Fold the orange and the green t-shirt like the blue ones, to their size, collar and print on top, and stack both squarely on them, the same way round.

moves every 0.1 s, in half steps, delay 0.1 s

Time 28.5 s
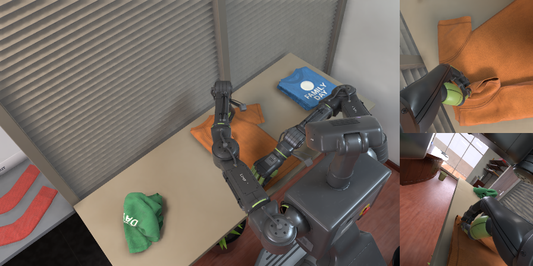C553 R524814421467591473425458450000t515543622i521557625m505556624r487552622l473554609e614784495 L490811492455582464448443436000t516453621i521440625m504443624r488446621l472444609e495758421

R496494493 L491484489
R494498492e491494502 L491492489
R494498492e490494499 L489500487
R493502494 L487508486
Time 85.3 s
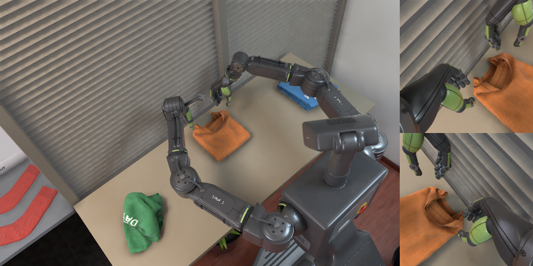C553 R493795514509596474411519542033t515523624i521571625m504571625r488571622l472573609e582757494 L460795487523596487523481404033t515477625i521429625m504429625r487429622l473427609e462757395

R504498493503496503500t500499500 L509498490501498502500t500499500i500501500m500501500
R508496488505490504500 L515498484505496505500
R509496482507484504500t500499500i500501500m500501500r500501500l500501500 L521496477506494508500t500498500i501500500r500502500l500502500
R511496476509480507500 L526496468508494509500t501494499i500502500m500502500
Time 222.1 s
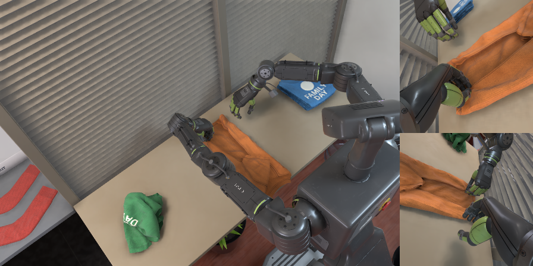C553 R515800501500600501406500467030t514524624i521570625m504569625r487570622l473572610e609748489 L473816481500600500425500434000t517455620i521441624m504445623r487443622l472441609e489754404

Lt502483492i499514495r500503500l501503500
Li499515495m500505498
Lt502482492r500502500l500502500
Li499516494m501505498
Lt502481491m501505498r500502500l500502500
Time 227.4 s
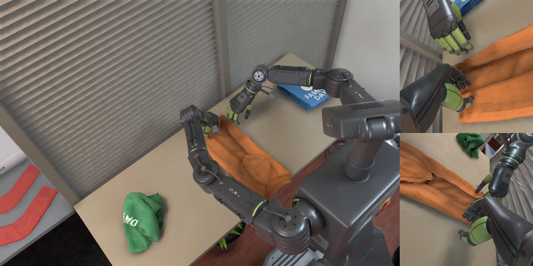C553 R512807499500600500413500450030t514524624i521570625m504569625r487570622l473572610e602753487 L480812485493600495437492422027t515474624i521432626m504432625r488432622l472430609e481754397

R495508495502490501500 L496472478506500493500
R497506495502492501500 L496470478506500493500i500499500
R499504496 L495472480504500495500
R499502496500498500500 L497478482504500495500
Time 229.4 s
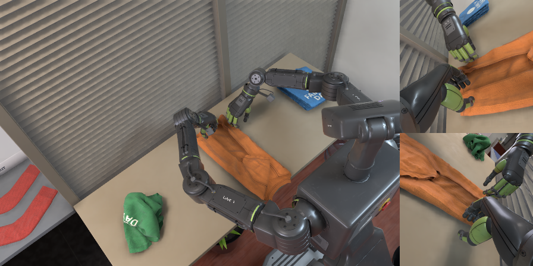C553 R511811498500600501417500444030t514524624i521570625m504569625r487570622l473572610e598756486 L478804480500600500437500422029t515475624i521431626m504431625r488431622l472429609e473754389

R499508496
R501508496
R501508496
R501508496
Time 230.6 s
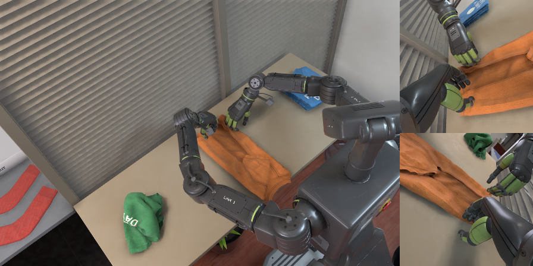C553 R510816498499600500417499444029t514524624i521567624m504568624r487570622l473572610e597759484 L478804480500600501437500422029t515475624i521431626m504431625r488431622l472429609e473754389

Ri500503501
Ri500501500m500500501
hold
hold
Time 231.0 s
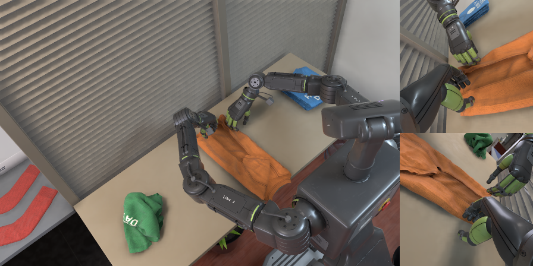C553 R511816498500600500417500444031t514524624i521570625m504570626r487570622l473572610e597758485 L478804480500600500437500422029t515475624i521431626m504431625r488431622l472429609e473754389

R502490499
R502482499m500500499
R502474499
R503470497
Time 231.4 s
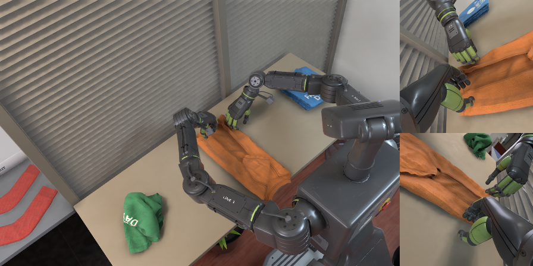C553 R511814498500600501417500444031t514524624i521570625m504570625r487570622l473572610e598758485 L478804480500600500437500422029t515475624i521431626m504431625r488431622l472429609e473754389

R503468497
R503468497
R502472499
R501480498
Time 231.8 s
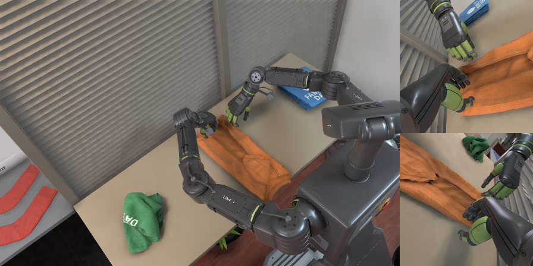C553 R511807498500600501417500444031t514524624i521570625m504570625r487570622l473572610e599755486 L478804480500600500437500422029t515475624i521431626m504431625r488431622l472429609e473754389

R501490496
R501494496
hold
hold
B499500500
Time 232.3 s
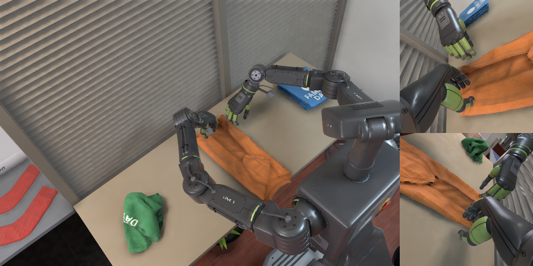C553 R511805498500600501417500444031t514524624i521570625m504570625r487570622l473572610e599754486 L478804480500600500437500422029t515475624i521431626m504431625r488431622l472429609e473754389

B493500500
B481500500
B467500500
B456500499
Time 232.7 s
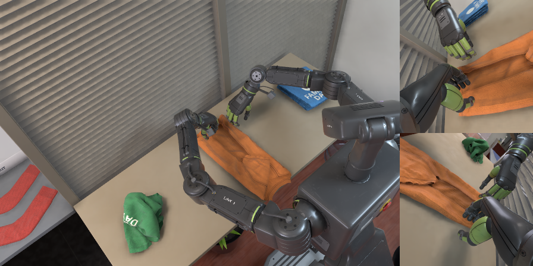C553 R512806496500600500417500444031t514524624i521570625m504570625r487570622l473572610e601754484 L480805479500600500437500422029t515475624i521431626m504431625r488431622l472429609e475754386

B446500499
B440500499
B438501500
B440501500
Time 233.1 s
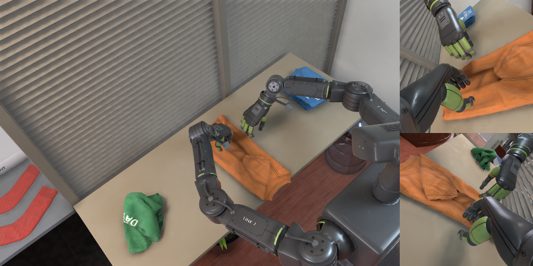C553 R528805478500600501417500444031t514524624i521570625m504570625r487570622l473572610e617754467 L495804460500600501437500422029t515475624i521431626m504431625r488431622l472429609e489753368

B443500500
B450500499
B459500499
B471500500
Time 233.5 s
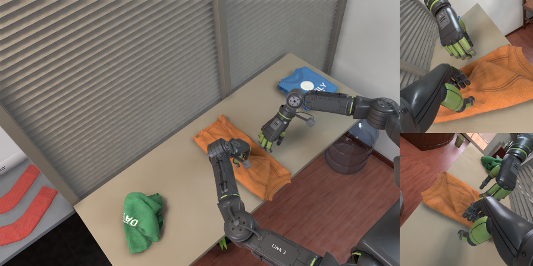C553 R544805459500600501417500444031t514524624i521570625m504570625r487570622l473572610e631754447 L510804441500600501437500422029t515475624i521431626m504431625r488431622l472429609e506754350

B485500500
hold
hold
hold
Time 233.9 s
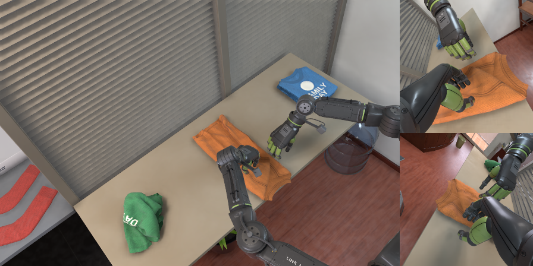C553 R549805452499600501417500444031t514524624i521570625m504570625r487570622l473572610e636754440 L516804434500600501437500422029t515475624i521431626m504431625r488431622l472429609e511754345

hold
hold
hold
hold
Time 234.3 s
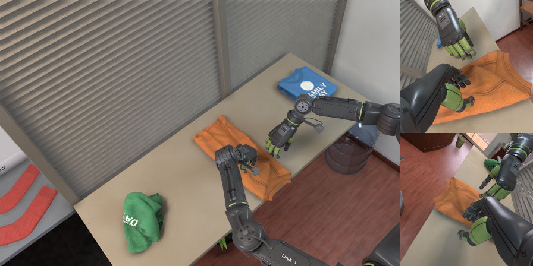C553 R548806453500600500417500445031t514524624i521570625m504570625r487570622l473572610e637754441 L515804436500600500437500422029t515475624i521431626m504431625r488431622l472429609e510754344

hold
hold
R501494498 L499496496
R501490496499502502500m500501500l500501500 L498490491502498499500t500501500m500499500r500499500l500499500
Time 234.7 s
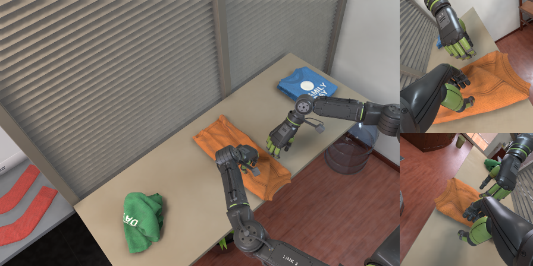C553 R548806453500600501417500444031t514524624i521570625m504570625r487570622l473572610e636754441 L515804435500600500437500422029t515475624i521431626m504431625r488431622l472429609e510754344

R501490496500506506500 L496490486506496500500
R501492496500508508500t501499500r500501500 L492494483507494498500t500501500i500499500r500499500l500499500
R499492498500510508500 L488494478509492498500r500499500
R497492497497510510500t500499500i500501500m500501500r500501500l500501500 L486494475511488497500t500502500i500498500m500499500r500498500l500498500
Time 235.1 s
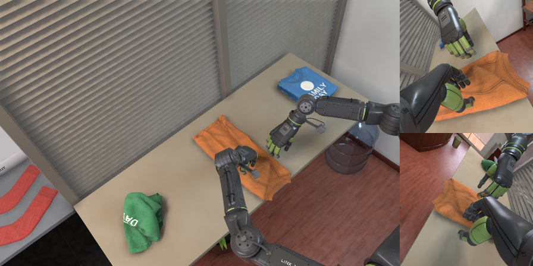C553 R548804453496600500415497447031t515524624i521570625m504571625r487570622l473573610e639754442 L514803434501600504439503421030t515476624i521431626m504430625r488430622l472428609e508754340

R499490496496514513500t500499500r500501500 L484494470514486496500i500499500r500499500
R499488496497516518500t500498500i500501500m500501500r500501500l500502500 L485492466516486494500t500502500i500498500m500498500r500498500l500498500
R499488496498518520500t500499500i500501500r500501500 L488490463518484495500i500499500
R501490496496520520500t500498500i500501500m500501500r500501500 L492490462520482495500t500502500i500498500m500498500r500498500l500498500
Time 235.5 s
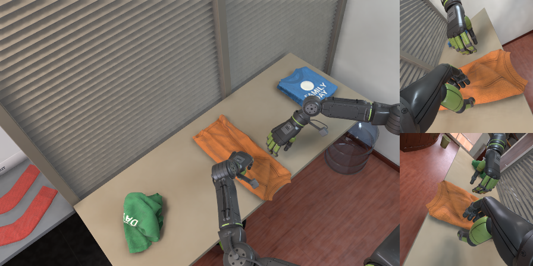C553 R547802453486599499411488456034t515522624i521571625m504571625r487572622l472574610e645756442 L511802428503599514447513416033t515477624i521429626m504429625r488429622l472426609e502757328

R503492497496522522500t500499500i500501500r500501500 L498494464521480493500
R505492495496522522500t500498500i500502500m500502500r500502500l500501500 L503496468521480493500m500498500r500499500
R513494489496522522500i500501500 L510494472521480493500t501501500i500499500m500499500e490506439
R521496485496522522500i500501500l500502500 L515494471521482493500t501502500i500499500m500499500r500499500l500499500
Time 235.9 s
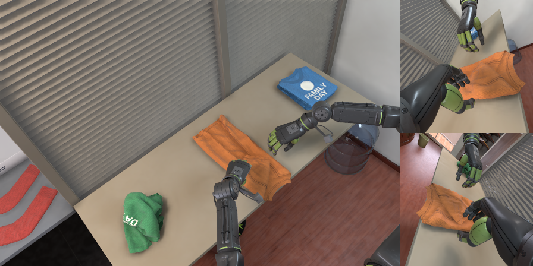C553 R547801452471596501408473471037t515521624i521573625m504573625r487573622l472575610e655759442 L510801422504596529461528412037t514479624i521427626m504427625r488427622l472425609e498761312

R527496479496522522500i500501500 L520496468520482495500
R531496471496522522500t500499500i500502500m500501500r500501500l500502500e559496496 L522498467520480495500t500502500i500499500m500499500r500498500l501498500
R535498466496520522500e557500491 L524498467521482493500i500499500m500499500
R533498464496520522500t500498500m500502500r500502500e555528480 L526498466521482493500i500498500m500498500l500498500
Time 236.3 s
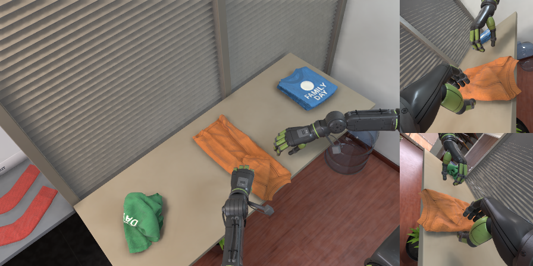C553 R551800448456590504411457487039t515520624i521574625m504574625r487575622l472577610e668760441 L513800416503590543475543413040t515481624i521426626m504426625r488425622l472424609e497762299

R527500462496520522500 L530500469521482493500t500501500
R526502462496520522500t500498500i500501500l500502500 L532504470521482493500t500502500r500499500
R526504462496522522500m500501500r500501500 L534508470521480493500i500499500m500499500l500499500
R524508459496522522500t500498500i500502500m500501500r500501500 L538512469521480493500i500499500m500499500r500498500l500499500
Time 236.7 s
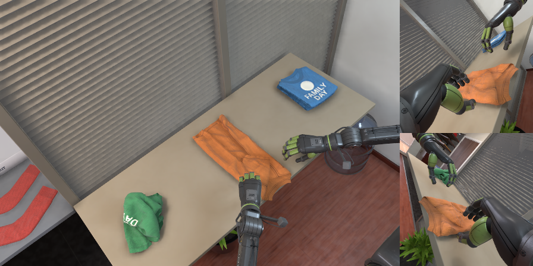C553 R557800441443582510418443501042t515518624i521575625m504576625r487576622l472578610e680772434 L519800410501582557490557418043t515482624i521424626m504424625r488424622l472422609e502774287

R522512459498522522500r500501500 L538514469520480495500l500499500
R519514462498522520500m500501500r500502500l500501500 L535516473520480495500t500501500i500499500m500499500r500498500l500498500
R516516467496524520500i500501500m500501500 L531520480520480495500i500499500m500499500
R510518472496522520500t500499500i500501500m500502500l500502500 L527522485520480495500t500502501i500498500m500498500
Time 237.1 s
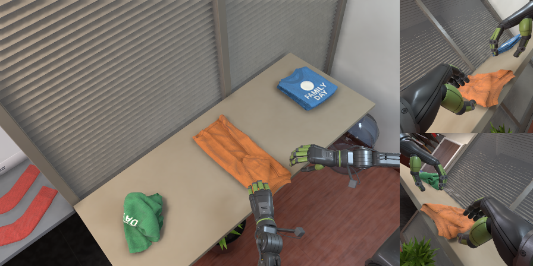C553 R561802432433572518430431515045t515516624i521577625m504577625r487578622l472579610e685794414 L526802404495572569504569428045t515483624i521423626m504423626r488422622l472420609e520794278

R503524474496522520500 L524524488518482495500
R499528475498520520500t500498500i500501500r500501500 L521530491518482495500t500502500r500499500l500499500
R498532477498520520500i500501500 L519534493518482495500
R496532478496520520500i500502500m500501500r500502500l500501499 L520536495518482495500i500499500m500499500r500498500l500498500
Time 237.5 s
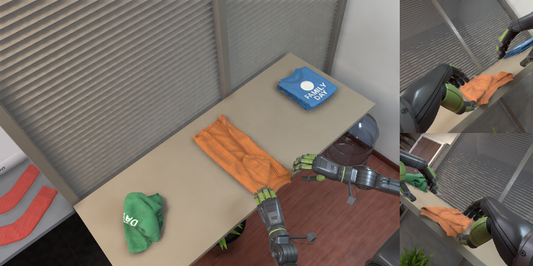C553 R562807427426562527444421527048t514515624i521578625m504579625r487579622l472581610e683810387 L531807402488562578517578440049t515485625i521421626m504421626r488421622l472419609e545809275

R495532480496520520500 L518534497518482495500
R495528482497520518500t501499500m500501500l500501500 L515530498518482495500t500501500i500498500m500499500
R493522488498518516500l500501500 L512522501516484496500
R491514493499514512500 L509516505511488497500
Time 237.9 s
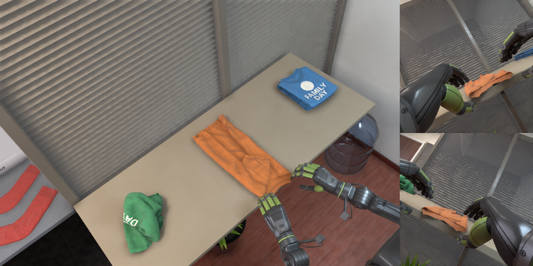C553 R561814423423551537461415536050t515514624i521580625m504580625r487581622l472582609e673815360 L534814401479551583528585455051t515486624i521420626m504420626r488420622l472417609e572815278

R489508501 L502510509507494498500
R486506506499502502500 L494504515
R482502513 L490502520
R480502517 L488502521
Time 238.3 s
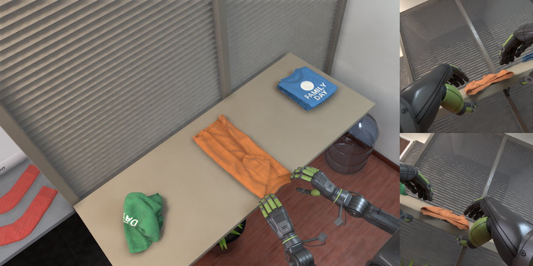C553 R558816423422547542468413539051t515514624i521580625m504580625r487581622l472583609e666815352 L534816403475547585532587461052t515487624i521419626m504420626r488420622l472417609e581815283

R482500518 L488500521
R485500515 L488500520
R488500513 L489498516
R490500512 L490498512
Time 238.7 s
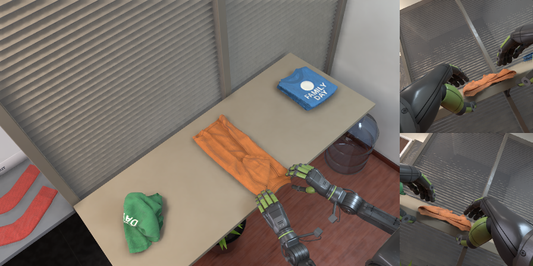C553 R554817426422547542468413539051t515514624i521580625m504580625r487581622l472583609e662816356 L531817408475547585532587461052t515487624i521419626m504420626r488419622l472417609e578816288

R494498507 L494498507
R497498503 L497500503
hold
hold
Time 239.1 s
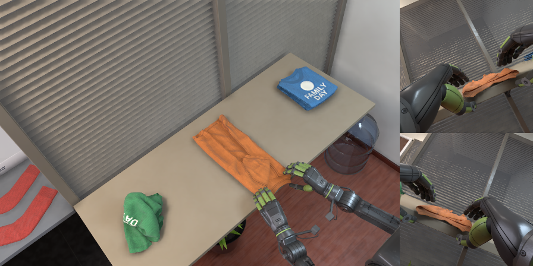C553 R553817428422547542468413539051t515514624i521580625m504580625r487581622l472583609e661816357 L530817410475547585532586461052t515487624i521419626m504420626r488419622l472417609e577816289

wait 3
R502498501 L499498502
hold
hold
R500498500
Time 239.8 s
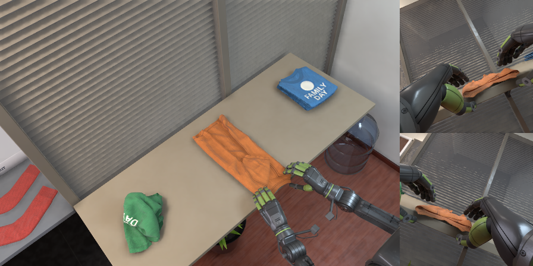C553 R553817429422547542468413539051t515514624i521580625m504580625r487581622l472583609e661816358 L530817410475547585532586461052t515487624i521419626m504420626r488419622l472417609e577816290

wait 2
L502496501
R498496499
R498492499 L501492502
R496488501 L501490504
R496486501 L501488504
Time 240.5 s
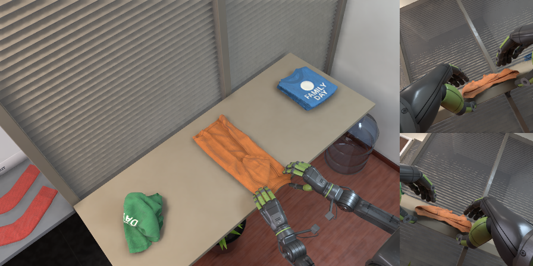C553 R553816429422547542468413539051t515514624i521580625m504580625r487581622l472583609e661816358 L530816410475547585532586461052t515487624i521419626m504420626r488419622l472417609e577816290

R496486501 L501486504
R498486499 L501484502
R500484500 L499484502
R499484502 L498486499
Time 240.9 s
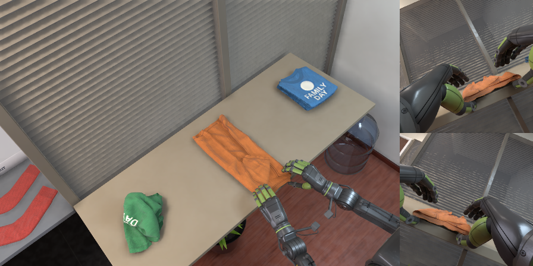C553 R552814429422547542468413539051t515514624i521580625m504580625r487581622l472583609e660816359 L530814411475547585532587461052t515487624i521419626m504420626r488419622l472417609e576817291

R499484502 L500484500
R499488502 L499486502
R499492502 L497490503
R498494506 L495492505
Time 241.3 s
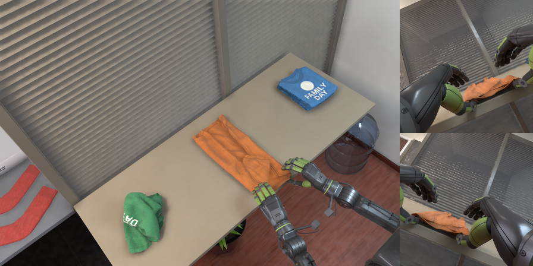C553 R551811430422547542468413539051t515514624i521580625m504580625r487581622l472583609e660817360 L530811412475547585532586461052t515487624i521419626m504420626r488419622l472417609e575817291

R497494510 L494494507
R496496513 L491498508
R496498513 L490498507
R496498513 L490498507
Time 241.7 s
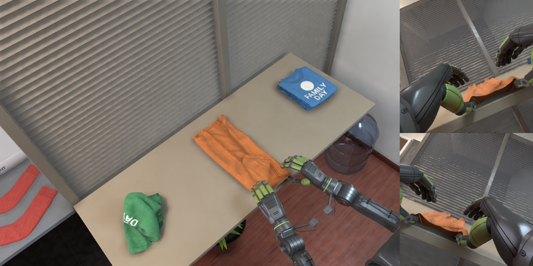C553 R551810431422547542468413539051t515514624i521580625m504580625r487581622l472583609e659817362 L528810413475547585532587461052t515487624i521419626m504420626r488419622l472417609e573817293

R497498512 L490498507
R497498512 L490498505
R497500512 L492498506
R497500510 L492498506
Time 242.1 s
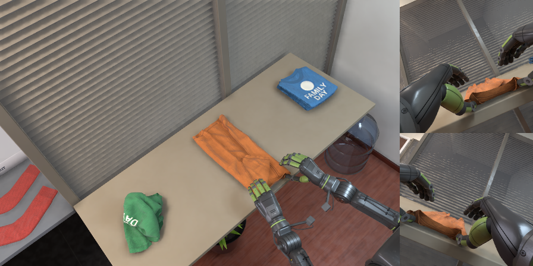C553 R550810435422547542468413539051t515514624i521580625m504580625r487581622l472583609e658817365 L526810415476547585532586461052t515487624i521419626m504420626r488419622l472417609e571817295

R498498508 L494498507
R498498506 L495500503
R499498504 L498500501
hold
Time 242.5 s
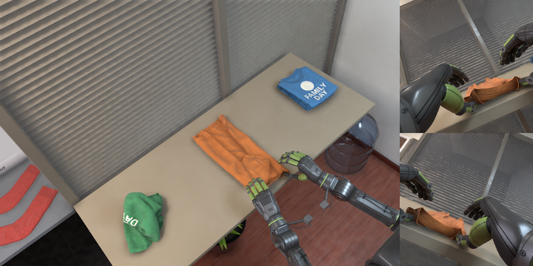C553 R549810437422547542468413539051t515514624i521580625m504580625r487581622l472583609e657817367 L524810417475547585532586461052t515487624i521419626m504420626r488419622l472417609e569817296

hold
hold
R502500501497500497500 L499498498499500498500t500499500i500501500l500501500
R501500502493500494500t500501500i500499500r500495500l500495500 L496500499493500494500m500501500r500504500l500504500
R499498504488500490500t500506500i500497500m500499500r500494500l500494500 L495500503486500490500t500494500i500503500m500502500r500506500l500506500
